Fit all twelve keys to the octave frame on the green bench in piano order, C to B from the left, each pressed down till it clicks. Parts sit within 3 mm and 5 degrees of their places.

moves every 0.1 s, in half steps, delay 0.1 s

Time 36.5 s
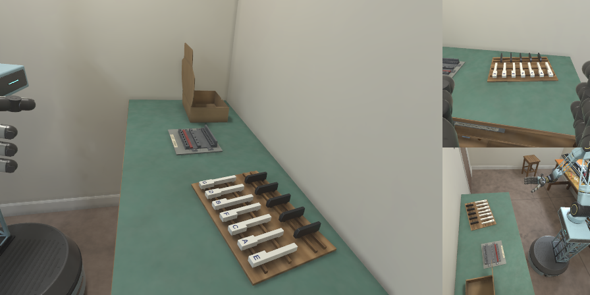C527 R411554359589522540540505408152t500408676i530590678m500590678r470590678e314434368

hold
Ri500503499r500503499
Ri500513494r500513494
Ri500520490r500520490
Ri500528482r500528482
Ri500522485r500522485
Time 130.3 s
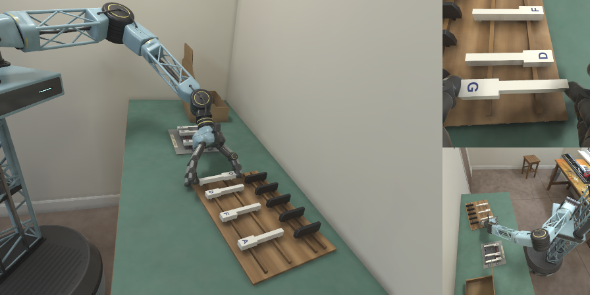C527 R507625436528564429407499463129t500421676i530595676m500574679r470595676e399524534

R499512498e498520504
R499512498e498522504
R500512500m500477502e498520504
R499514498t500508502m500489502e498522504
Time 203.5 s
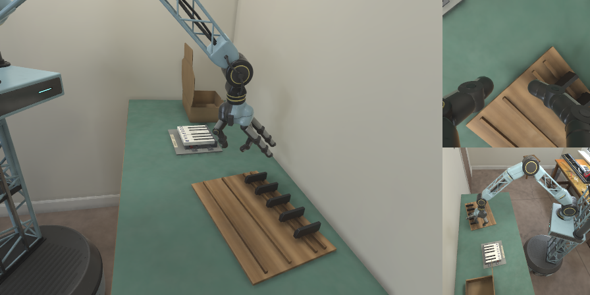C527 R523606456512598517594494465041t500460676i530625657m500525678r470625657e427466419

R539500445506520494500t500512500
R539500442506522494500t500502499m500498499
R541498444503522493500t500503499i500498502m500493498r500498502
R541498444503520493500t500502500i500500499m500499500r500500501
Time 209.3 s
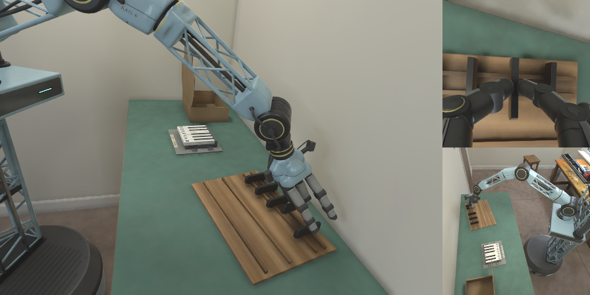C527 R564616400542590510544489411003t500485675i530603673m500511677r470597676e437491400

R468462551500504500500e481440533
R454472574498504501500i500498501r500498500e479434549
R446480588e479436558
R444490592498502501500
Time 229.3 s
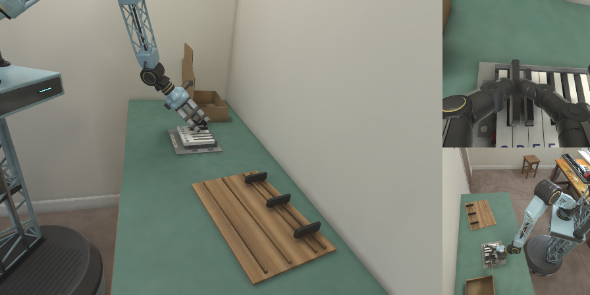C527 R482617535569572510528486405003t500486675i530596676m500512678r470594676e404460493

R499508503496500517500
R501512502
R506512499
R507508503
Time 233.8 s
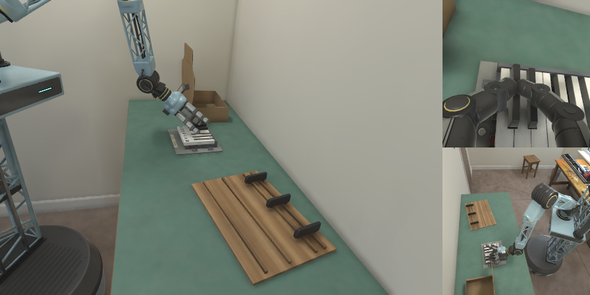C527 R481620536576564513531483406000t500489675i530611668m500508678r470618663e407466496

R503516501t500508497i500505496m500487494
Rm500485494
Rt500509496i500504497m500484493
Rt500510496m500483493
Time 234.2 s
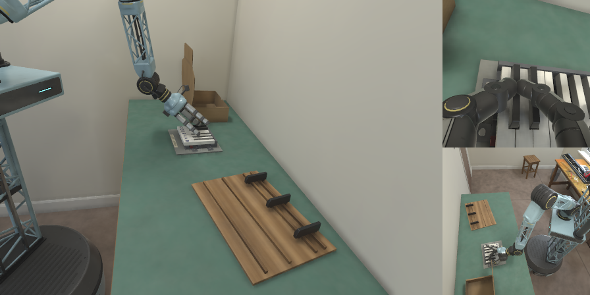C527 R481621536576564513531483406000t500490675i530614666m500508678r470612667e408467496

Rt500508497i500502499m500487495
R502504499t500502499i500499501m500495498
R499498498t500499500m500501500
Rt500498500i500502499m500502500r500504498
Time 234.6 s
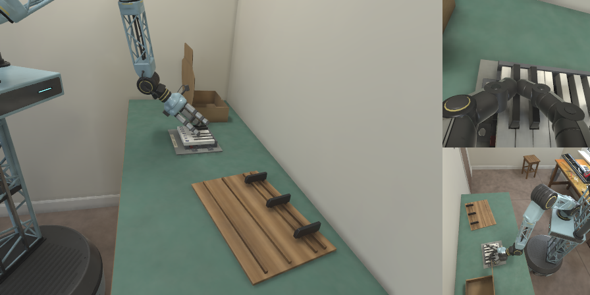C527 R481621536576564513531483406000t500490675i530616664m500508678r470612667e408467496

R502496499t500495500i500505496m500506500r500508494
R502480499t500491500i500507494m500508500r500509493
R502462496500498500500t500489500m500509500
R518450479t500493500i500505495m500506500r500503497
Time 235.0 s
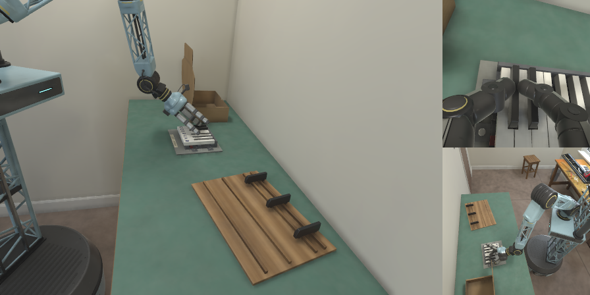C527 R482620536575564513531483406002t500487676i530618663m500512678r470617664e407465495

R541450460500498500500t500499500i500505496m500501500r500505496
R563462442503498501500t500499500m500502500e511472446
R571476429503498501500t500497500m500503500r500503497e526484439
R575486425500496500500i500504496r500505496e534496434
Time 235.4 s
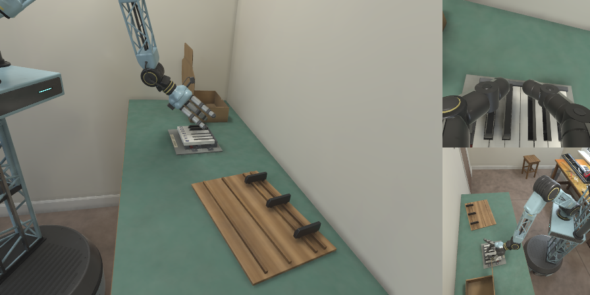C527 R490610528575564514532483407015t500479676i530621660m500518678r470619662e406458487

R578490425r500505496e538502432
R578494425502498499500i500503497r500503497e539506433
R578496425503498501500i500503497r500504496
R578498425
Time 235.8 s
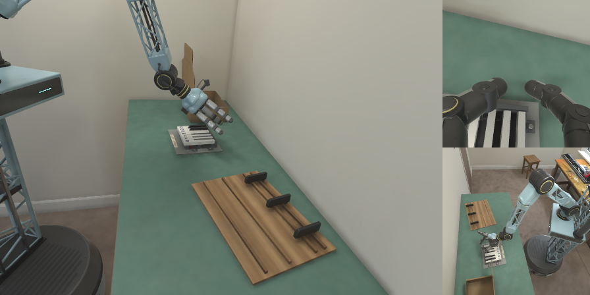C527 R506607513575564516534484407022t500476676i530621660m500521678r470622659e414458473

R577498423502498499500
R573498421502498499500
R574498418502496499500i500503497
R568500417
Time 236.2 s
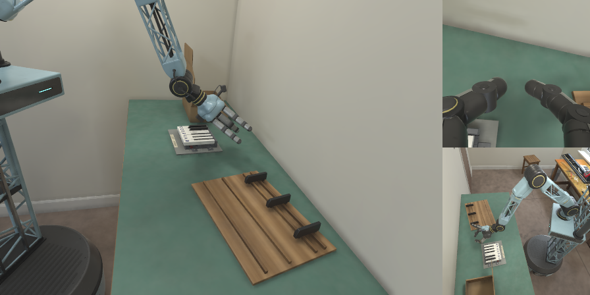C527 R523607496575564517535485408022t500476676i530621661m500521678r470624657e422461458

R566500414503498501500
R563498411503498501500i500503497
R560498408
R555498407502496499500i500503497
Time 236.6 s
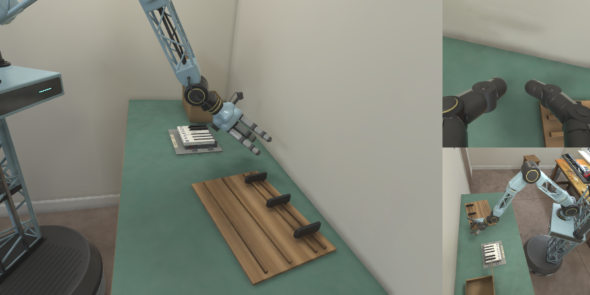C527 R537607478574564519536486408022t500476676i530619662m500521678r470624657e428465439

R552498406i500503497
R549500401503496501500i500506494e510530399
R545500401e505532395
R539500400
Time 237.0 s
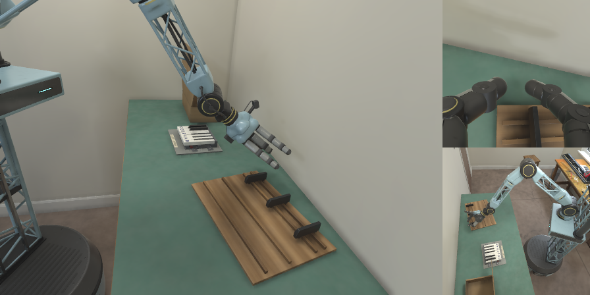C527 R549607457573564521539486409022t500476676i530617663m500521678r470624657e431471419

R537498397502498499500
R534500396502496499500
R530500394
R529500395503498501500
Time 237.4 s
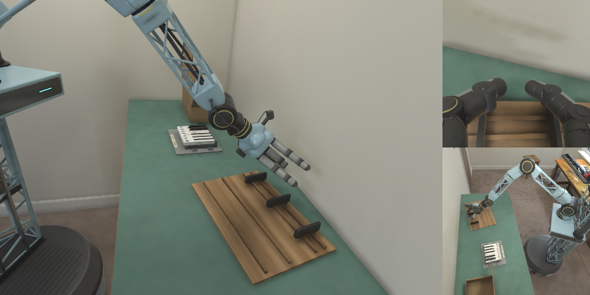C527 R557607436573564523540487409022t500476676i530619662m500521678r470624657e430478396

R525500397
R526504394502498499500
R527506396
R527512396503498498500
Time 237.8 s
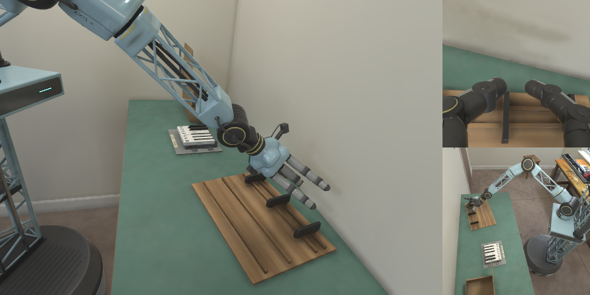C527 R563608413572565524541488410022t500476676i530619662m500521678r470624657e425490374

R526516399504496500500
R523524405
R520530422502498499500
R511534453e490574466
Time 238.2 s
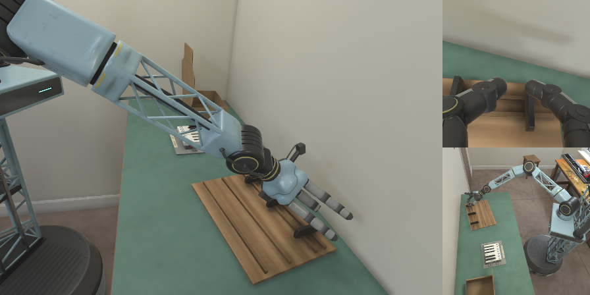C527 R568611391572564527543489410022t500476676i530619662m500521678r470624657e419509355

R505532474
R502518492
hold
R500500500
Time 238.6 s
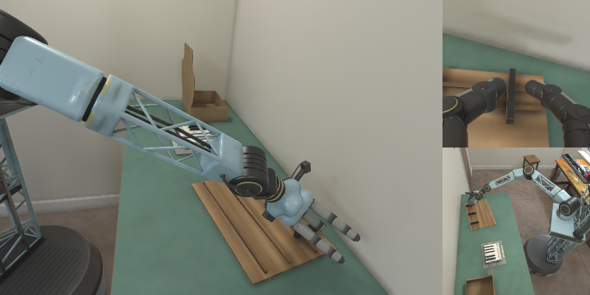C527 R570617384572564528544490411022t500476676i530619662m500521678r470624657e418521350

hold
hold
hold
R499500503
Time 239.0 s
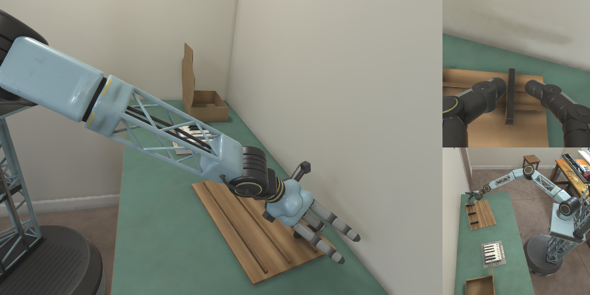C527 R570617384572564528544490411022t500476676i530619662m500521678r470624657e418521350

R499500503
hold
hold
hold
R501514502500498500500
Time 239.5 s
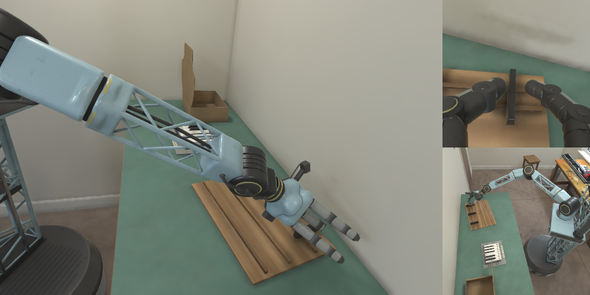C527 R570618385572564528544490411022t500476676i530619662m500521678r470624657e418520351

R500530504
R500538504
R502530503
R500516500
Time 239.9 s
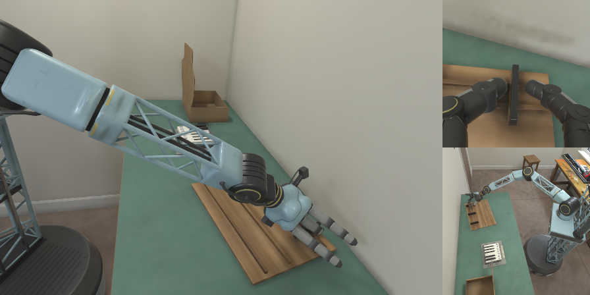C527 R570623385572564528544490411022t500476676i530619662m500521678r470624657e419525351

R500506500
hold
Rt500501500m500498500
Rt500505500m500495500
Rm500495500
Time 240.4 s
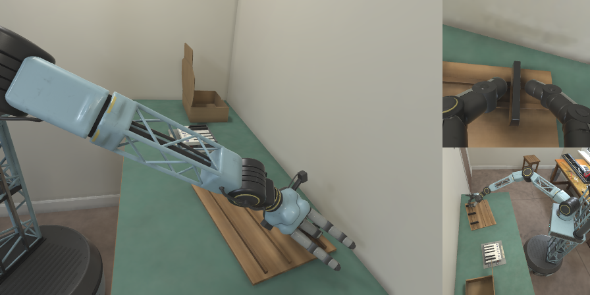C527 R570625386572564528544490411022t500476676i530619662m500521678r470624657e419527351

Rt500505500m500495500
Rt500505500m500494500
Rt500505500m500495500
Rt500505500m500494500
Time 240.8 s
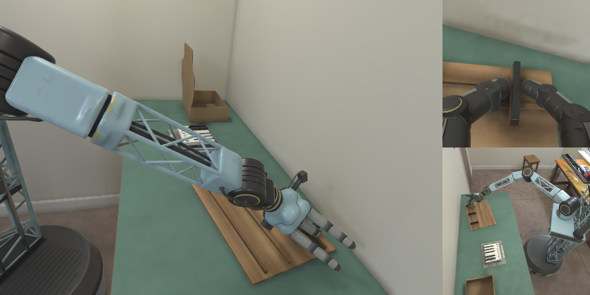C527 R570625386572564528544490411011t500481676i530619662m500515678r470624657e419527351

Rt500501500m500498499
Rt500506497i500504496m500488494r500497503
Rt500513494i500501500m500478489r500493506
R500498500t500518491i500497503m500471485r500493506
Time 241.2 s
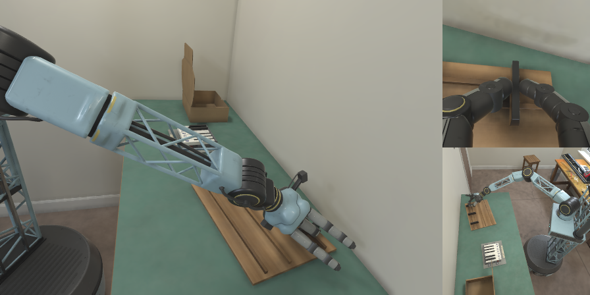C527 R570625386572564528544490411006t500483676i530619662m500513678r470624657e419527351

R500484500i500494504m500473486r500492506
R500470500i500492506m500473486r500492506
R497464499i500492506r500492506
R498470501i500492505r500492505
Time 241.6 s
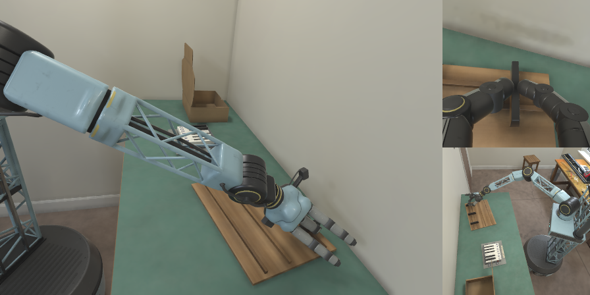C527 R570622385572564528544490411003t500485675i530613666m500511677r470615665e419524351

R500480500i500495503r500492505
Rr500492505
Ri500496502r500492505
Ri500495503r500492504
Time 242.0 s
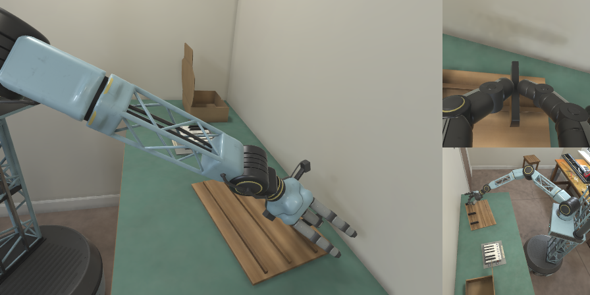C527 R570617385572564528544490411003t500485675i530606671m500511677r470606671e418520351

hold
Ri500496502r500496502
R498490504r500496502
R493474511
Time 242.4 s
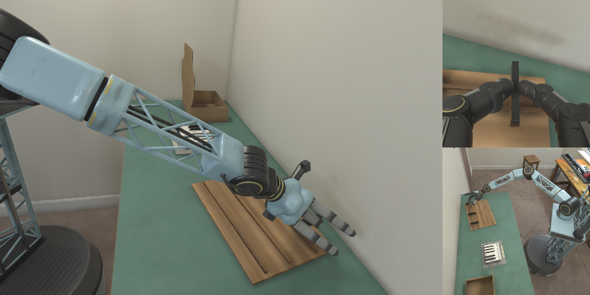C527 R570617385572564528544490411003t500485675i530601674m500511677r470598675e418521351

R482462528i500498501
R466462554501502502500
R452470577501504502500
R444480592500504500500
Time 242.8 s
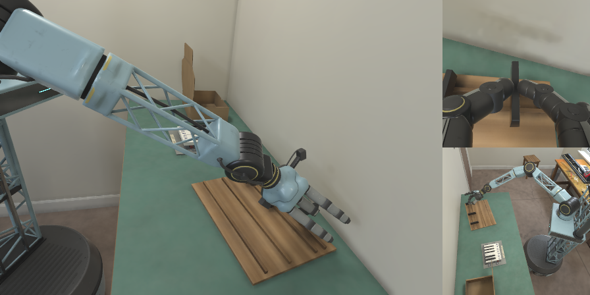C527 R566611392572564528544490411003t500485675i530599675m500511677r470595677e418509353

R439488595498504501500
R439494595
R439496595501502502500
R439500595501504502500
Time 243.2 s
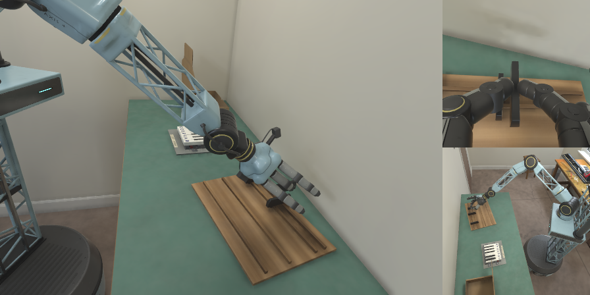C527 R553608411573564526541490409003t500485675i530598675m500511677r470595677e420486368

R439500595e515430604
R438500598499504503500e514438605
R439500595e509446601
R439502595499504503500
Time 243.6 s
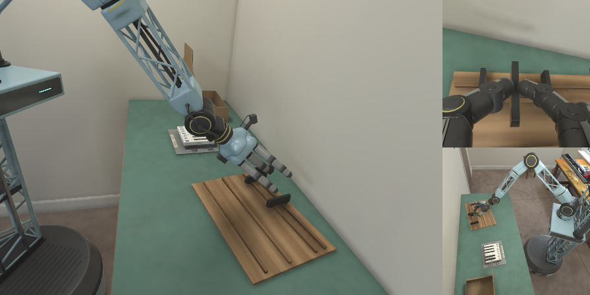C527 R540607432573564524538491408003t500485675i530598675m500511677r470595677e423472388

R440500596501504502500
R440500596501504502500
R439502595
R437502596498504501500
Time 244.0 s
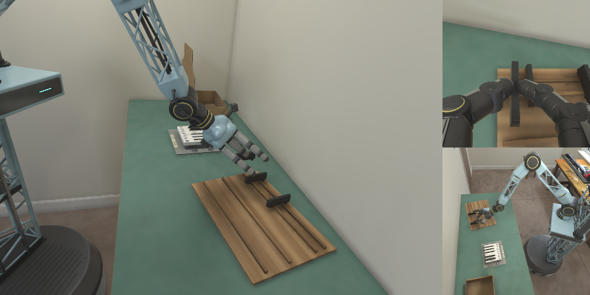C527 R527607452573564522535492407003t500485675i530598675m500511677r470595677e423463408

R437500596498504501500
R438500598501504502500
R439502595501504502500
R439502595500504500500
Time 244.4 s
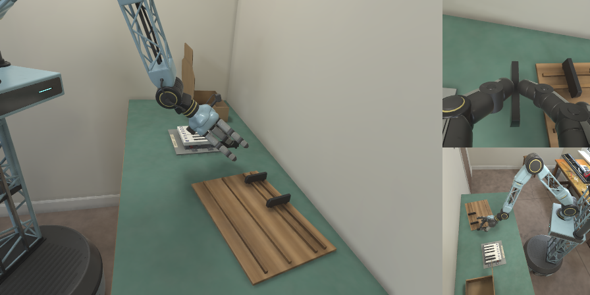C527 R513607472574565521533492406003t500485675i530598675m500511677r470595677e423458427

R437504596500504500500
R439510595
R442516588500504500500
R448524579501504502500e498514579
